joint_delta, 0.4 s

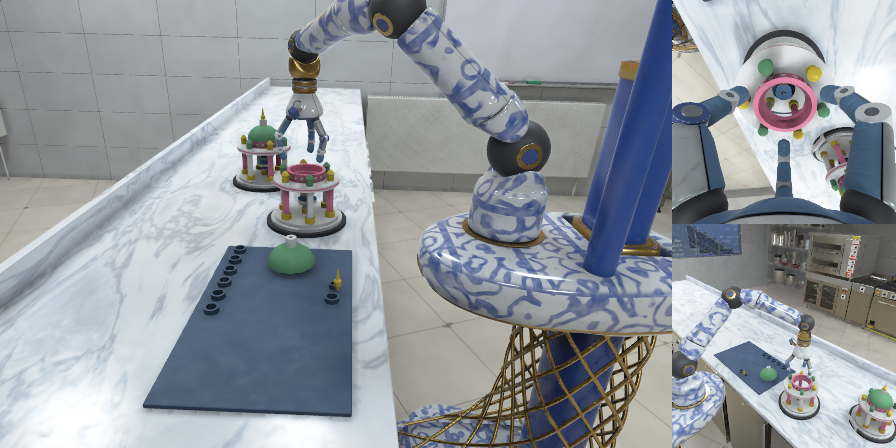R joints -5 43 -58 87 37 71 -18, 487 -270 197, 0 0 -100, 76 -66 0, 90, tips 0 -52 147, 46 27 147, -47 27 147. Torso joints 581. Base. Camera 389 849 509, 1 -91 -41, -100 -2 2

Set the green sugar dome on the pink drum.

R331446471604475457593471t500510500i483490500m516491500 T499
